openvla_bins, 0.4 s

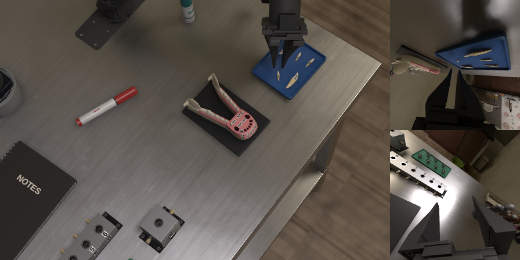R -390 262 1051, 76 61 23, -16 52 -84, 75. L 163 -132 1270, -1 93 37, 100 1 0, 14. Camera 1166, -8 -39 -92

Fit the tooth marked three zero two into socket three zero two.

128 128 128 128 128 128 255 129 130 130 124 144 135 47
